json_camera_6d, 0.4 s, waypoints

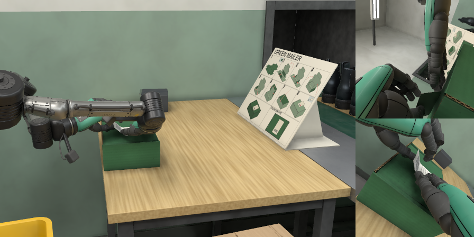R -102 100 1126, -3 87 48, -22 -48 85, 30, tips 55 104 74, 27 144 96, 4 155 100, -18 145 98, -40 124 84. L -181 12 1178, 45 21 87, -66 73 16, 15, tips 15 -31 124, 21 -62 126, 4 -62 125, -12 -63 122, -27 -65 109. Base. Camera 1211, 0 -96 -29
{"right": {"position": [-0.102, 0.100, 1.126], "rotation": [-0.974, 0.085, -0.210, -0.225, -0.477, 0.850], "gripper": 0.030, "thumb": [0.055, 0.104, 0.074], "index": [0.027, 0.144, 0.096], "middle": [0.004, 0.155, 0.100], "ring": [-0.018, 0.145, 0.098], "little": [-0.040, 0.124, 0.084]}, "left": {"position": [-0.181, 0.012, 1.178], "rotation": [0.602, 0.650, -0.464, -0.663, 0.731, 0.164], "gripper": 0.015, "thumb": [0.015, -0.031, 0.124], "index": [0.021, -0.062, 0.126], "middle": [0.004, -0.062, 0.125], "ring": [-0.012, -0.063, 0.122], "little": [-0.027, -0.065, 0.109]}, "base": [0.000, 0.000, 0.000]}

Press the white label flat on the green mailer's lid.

{"right": {"position": [-0.101, 0.114, 1.125], "rotation": [-0.974, 0.070, -0.217, -0.226, -0.423, 0.877], "gripper": 0.015, "thumb": [0.055, 0.104, 0.074], "index": [0.026, 0.133, 0.106], "middle": [0.003, 0.142, 0.114], "ring": [-0.017, 0.138, 0.104], "little": [-0.040, 0.125, 0.084]}, "left": {"position": [-0.186, 0.014, 1.178], "rotation": [0.575, 0.675, -0.462, -0.702, 0.697, 0.146], "gripper": 0.016, "thumb": [0.015, -0.032, 0.125], "index": [0.021, -0.062, 0.126], "middle": [0.004, -0.062, 0.125], "ring": [-0.012, -0.062, 0.122], "little": [-0.027, -0.065, 0.109]}, "base": [0.000, 0.000, 0.000]}
